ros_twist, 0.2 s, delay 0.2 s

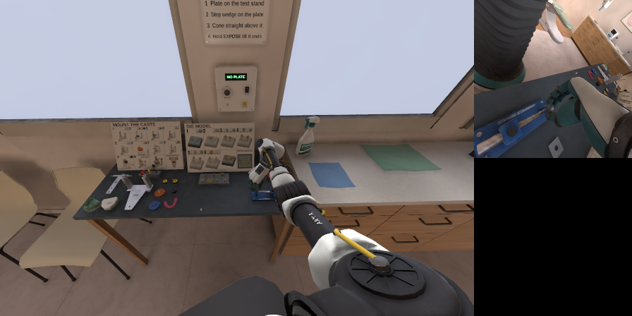R 490 -358 67, 0 0 -100, -20 98 0, 12, tips 15 33 124, 23 60 126, 6 60 125, -10 40 66, -21 39 59. Base. Head -26 41. Camera 69 -41 728, 68 -32 -66, -43 -90 0

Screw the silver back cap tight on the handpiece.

twist: {linear: {x: -0.004, y: -0.002, z: -0.003}, angular: {x: 0.01, y: 0.02, z: -1.45}}
gripper: {position: 0.000}
thumb: {thumb_x: 0.004, thumb_y: 0.030, thumb_z: -0.003}
index: {index_x: 0.001, index_y: -0.020, index_z: -0.003}
middle: {middle_x: 0.000, middle_y: 0.010, middle_z: -0.003}
ring: {ring_x: 0.000, ring_y: 0.000, ring_z: 0.000}
little: {little_x: 0.000, little_y: 0.000, little_z: 0.000}
cmd_vel: {linear: {x: 0.000, y: 0.000}, angular: {z: 0.00}}
head: {pan: 0.00, tilt: 0.00}
